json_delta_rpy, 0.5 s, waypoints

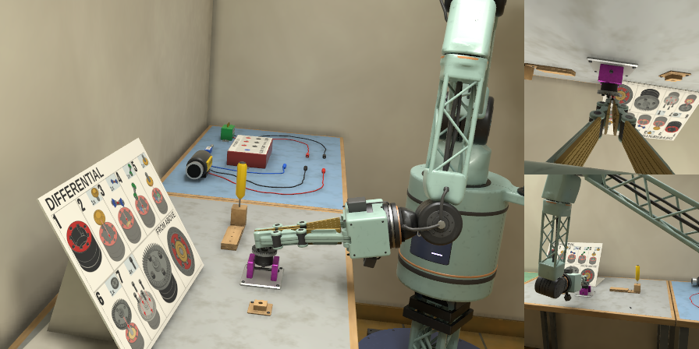R 864 -24 94, 56 -80 -21, 82 57 0, 5. Base. Camera 1839 758 584, -74 -61 -28, -65 76 7

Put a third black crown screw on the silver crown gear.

{"arm": {"position": {"x": -0.2, "y": 0.2, "z": -2.8}, "grip": 0.00}, "base": {"forward": -0.3, "left": -0.1, "turn_left": 0.0}}
